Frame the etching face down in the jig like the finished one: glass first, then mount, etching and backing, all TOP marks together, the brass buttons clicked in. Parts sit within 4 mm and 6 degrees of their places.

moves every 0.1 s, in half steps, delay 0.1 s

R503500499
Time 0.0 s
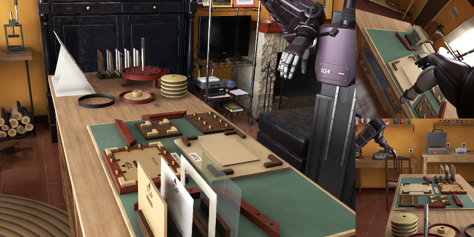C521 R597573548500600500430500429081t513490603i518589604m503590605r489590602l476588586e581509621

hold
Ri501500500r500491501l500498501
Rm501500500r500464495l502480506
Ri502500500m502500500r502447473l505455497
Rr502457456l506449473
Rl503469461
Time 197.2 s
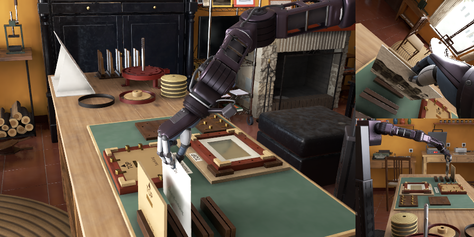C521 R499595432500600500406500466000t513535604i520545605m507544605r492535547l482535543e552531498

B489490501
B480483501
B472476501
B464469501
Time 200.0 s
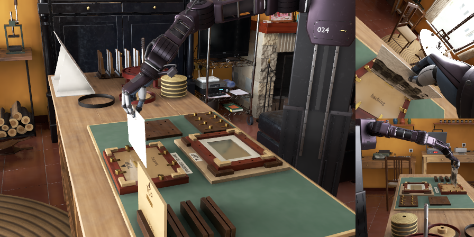C521 R473594509500600500410500455000t513535604i520545605m507544605r492535547l482535543e519530580

R582492532500436500500
R588496532500426500500
R589496530501422498500
R585498529501420498500
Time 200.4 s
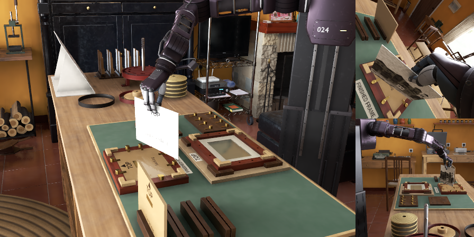C521 R489594516499600500441500419000t513535604i520545605m507544605r492535547l482535543e518525596

R582498527501418498500
R578498526500418500500t503514494i498494497r499501499
R576498525500418500500
R577500523500418500500
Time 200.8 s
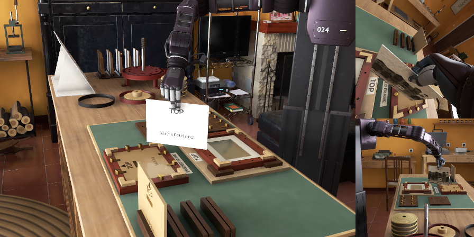C521 R506593522499600500499500400000t514535604i520545605m507544605r491536547l482535543e519522603

R575498523501418498500
R575498521501418498500
R575498521501418498500
R577498521501418498500
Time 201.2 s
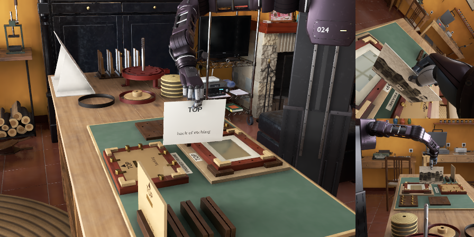C521 R518593526499600500546501411000t514535604i520545605m507544605r491536547l482535543e519522604

R577498523501418498500
R575498523501424498500
R571498521500430500500t501514495m498493497
R565498519500438500500e497504478
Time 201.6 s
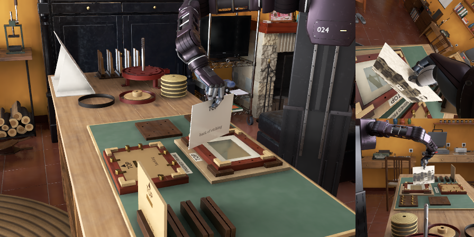C521 R534593531499600500587501451000t514535604i520545605m506544605r491536547l482535543e518524601

R558500517501446498500
R552498514501454498500
R548500515502462501500
R540500512502470501500
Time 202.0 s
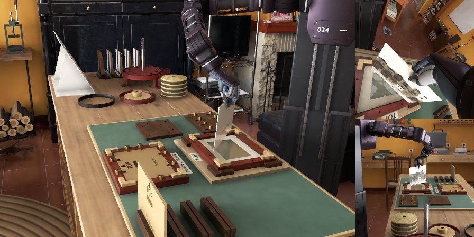C521 R543593533499600500597501477000t514535604i520546605m505544605r491536547l482535543e518525597

R536500511500474500500
R533502510500478500500
R529502508501482498500
R523502506501486498500
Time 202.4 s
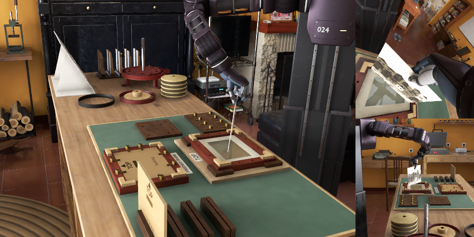C521 R549594535500600500600500493000t514535604i520546605m505544605r491536547l482535543e518526595

R519502505500488500500
R518502504500490500500
R516502504500492500500
R512504502500494500500
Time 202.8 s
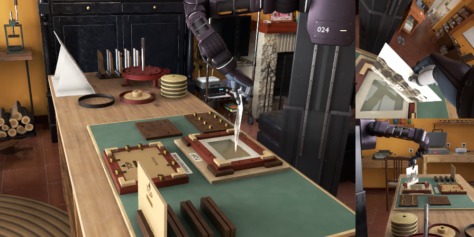C521 R552594536500600500600500500000t514535604i520546605m505544605r491536547l482535543e518527594

R508504503
R504502501500498500500t500514494
hold
hold
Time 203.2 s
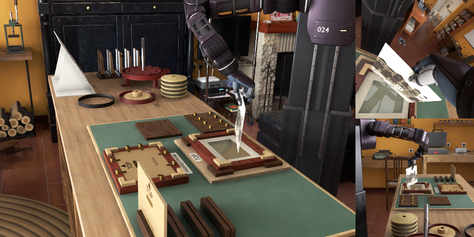C521 R553595537500600500600500502000t513535604i520546605m505544606r491536547l482535543e518527593

hold
hold
R503500499
hold
R503500499
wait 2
R510506501499490502500
R516512502497482501500
